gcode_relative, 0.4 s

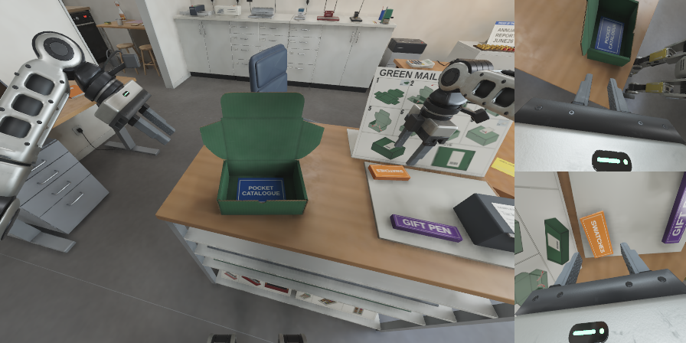R 532 -438 971, -1 1 -100, -100 10 1, 71. L 491 222 1061, -1 -62 -79, -100 0 2, 29. Base. Head 0 47. Camera 120 0 1326, 68 0 -73, 0 -100 0

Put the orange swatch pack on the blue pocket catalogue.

T1 G91 G1 X3.3 Y-3.9 Z-28.1 A-0.4 B-0.2 C1.5 S70.8
